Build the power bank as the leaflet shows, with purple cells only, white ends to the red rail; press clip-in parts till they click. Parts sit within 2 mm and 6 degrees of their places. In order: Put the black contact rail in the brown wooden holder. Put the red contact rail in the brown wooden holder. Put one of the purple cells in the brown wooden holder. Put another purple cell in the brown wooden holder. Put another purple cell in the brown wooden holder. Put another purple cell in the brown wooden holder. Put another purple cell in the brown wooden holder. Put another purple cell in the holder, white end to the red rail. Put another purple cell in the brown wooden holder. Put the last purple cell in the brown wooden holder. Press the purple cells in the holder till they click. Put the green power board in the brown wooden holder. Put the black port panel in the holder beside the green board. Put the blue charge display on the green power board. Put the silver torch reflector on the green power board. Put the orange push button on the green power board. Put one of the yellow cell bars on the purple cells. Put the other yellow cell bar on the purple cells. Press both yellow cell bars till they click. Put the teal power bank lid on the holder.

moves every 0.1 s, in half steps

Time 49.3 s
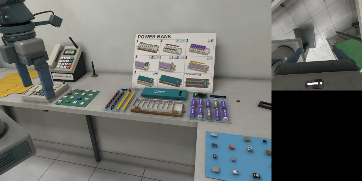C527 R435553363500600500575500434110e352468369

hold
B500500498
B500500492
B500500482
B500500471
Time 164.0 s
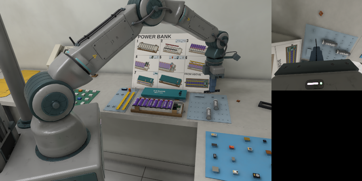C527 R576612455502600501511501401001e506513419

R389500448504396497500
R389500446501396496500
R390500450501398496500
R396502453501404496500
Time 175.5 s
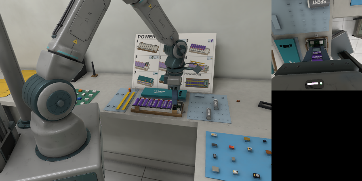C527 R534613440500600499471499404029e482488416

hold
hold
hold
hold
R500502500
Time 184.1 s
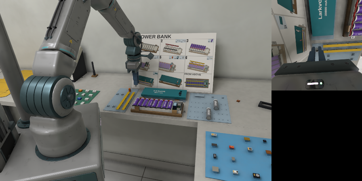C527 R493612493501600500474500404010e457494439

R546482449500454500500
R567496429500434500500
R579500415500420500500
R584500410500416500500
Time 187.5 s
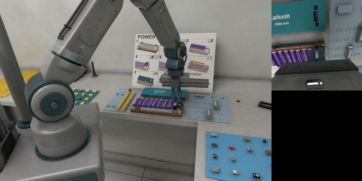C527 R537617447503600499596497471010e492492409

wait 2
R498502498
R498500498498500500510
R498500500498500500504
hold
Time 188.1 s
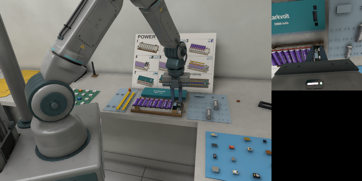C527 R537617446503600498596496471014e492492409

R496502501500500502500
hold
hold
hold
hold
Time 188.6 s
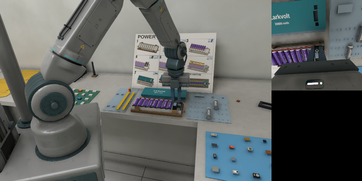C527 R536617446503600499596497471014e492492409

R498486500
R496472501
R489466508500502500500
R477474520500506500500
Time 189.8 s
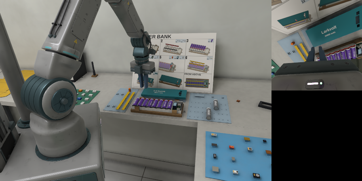C527 R500610477502600499581498441014e472488424

R408500579502524502500
R415504572500522502500
R433514556500516502500
R456524538500512502500
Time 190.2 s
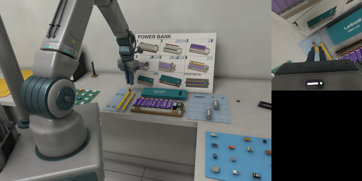C527 R484612491501600499572499431014e463491433

R479526518
R493520505
R500510500
hold
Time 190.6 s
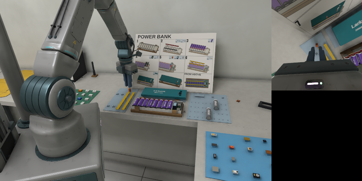C527 R482616492500600499571499429014e462493436

hold
hold
R500510498
R500520498
R500524498
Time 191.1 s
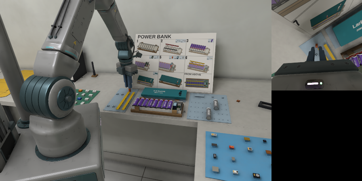C527 R482618492500600499571499429014e463494437

R500522500
R500514500
hold
hold
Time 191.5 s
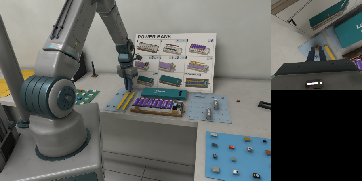C527 R482621492500600499571499429014e463496438

R500500498500500500486
hold
hold
hold
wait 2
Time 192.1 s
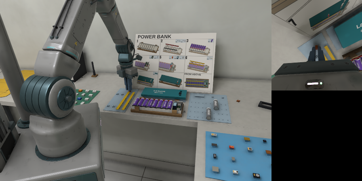C527 R482621492500600499571499429008e463496438

R500482500
R502464500
R505450493
R515450481500496500500
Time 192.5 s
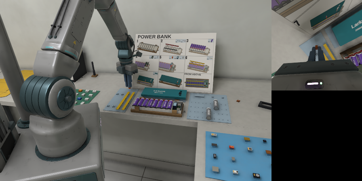C527 R483615492501600500571499429008e462493435

R537466457500490500500
R561486430500484500500
R580498411500478500500e536480451
R586500400500476500500
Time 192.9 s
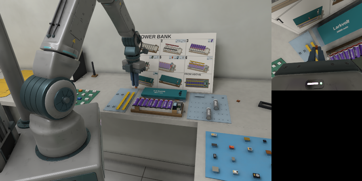C527 R494611479500600500578499437008e467487426

R588500397500476500500
R589500395500476500500
R592500397500474500500
R589500395498474498500
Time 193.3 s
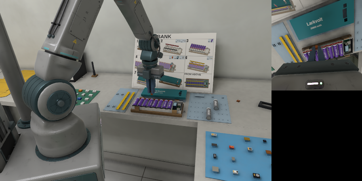C527 R512611457500600500588500453008e477485413

R588500397498476498500
R584500402500478500500
R569504421500482500500
R549508443500486500500
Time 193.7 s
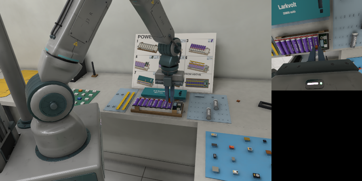C527 R530611438500600500594500467008e486485402

R523510472
R508508490
hold
R500500500
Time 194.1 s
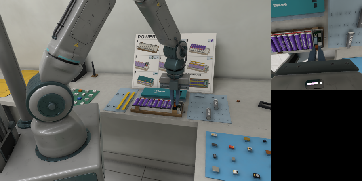C527 R533612434500600500595500470008e489486400

hold
hold
R500504500
R500510500
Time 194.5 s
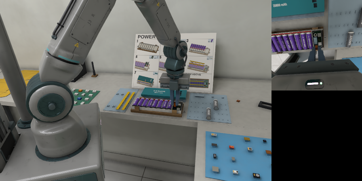C527 R533613434500600500595500470008e489486400

R500516500
R500518500
R498516500
R498512500
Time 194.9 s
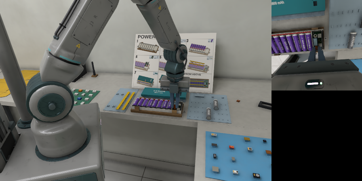C527 R533616434500600499595500470008e491488401

hold
hold
R500506500
R500510500
R500512500
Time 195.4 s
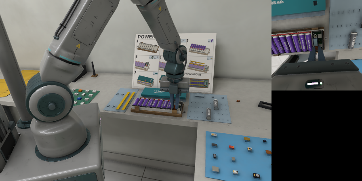C527 R533617434500600500595499470008e491488402

R500512500500500500500
hold
hold
R500508500
R498506500
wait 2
R498502498
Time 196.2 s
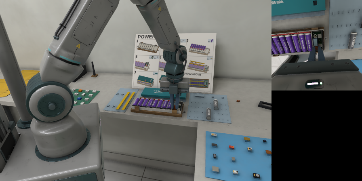C527 R533617434501600500595499470008e491488402

R498500498500500500510
R498500500500500500505
R500500500
hold
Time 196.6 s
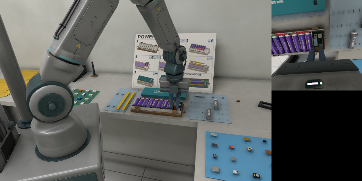C527 R532617434501600500595499470013e491488402

R500500500
hold
hold
R500484500
R498470500
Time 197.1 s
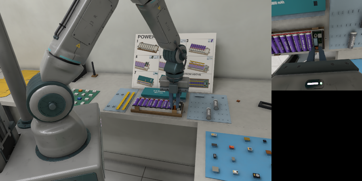C527 R532615434501600500595499470013e490487401

R487468508
R471478519
R444488538
R420494553500498500506
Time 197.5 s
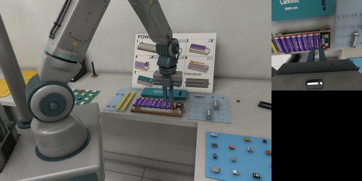C527 R524611439501600500595499470013e485484402

R402498564
R396500569500500502500
R395500571
R394502569
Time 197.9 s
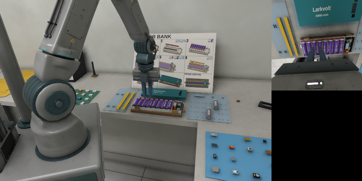C527 R503610454501600500596499470019e475481409

R396502567
R402504564
R423512550500500500500
R449524533
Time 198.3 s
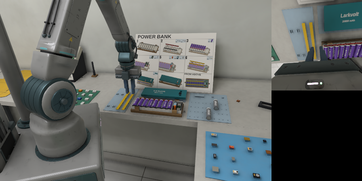C527 R486612465501600500596499471019e466482417

R476526516
R493520505
R500510500
R500504498
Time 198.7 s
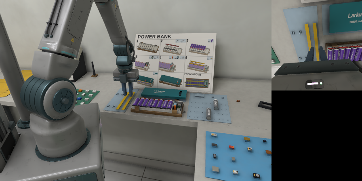C527 R483616467501600500596499470019e466484421

hold
R500500500
hold
R500506500
R500514500
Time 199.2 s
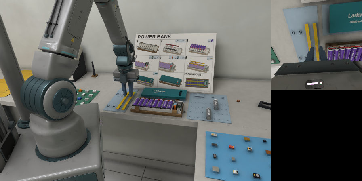C527 R483616467501600500596499470019e466484422

R500526498
R500532500
R500528500
R500518500
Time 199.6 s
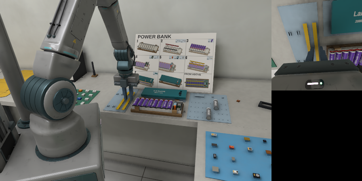C527 R483622467501600500596499470019e468487425

hold
R500502500
R500500500
R500500500500500500481
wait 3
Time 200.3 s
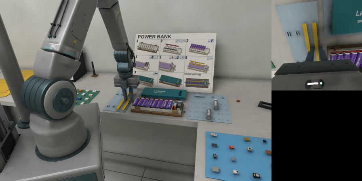C527 R483623467501600500596499471019e468488426

hold
hold
hold
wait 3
R500486498
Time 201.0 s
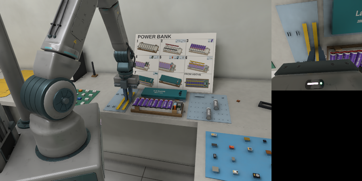C527 R483623467501600500596499471011e468488426

R500468498
R504452497500504500500
R508448497500512500500
R523462490500534500500
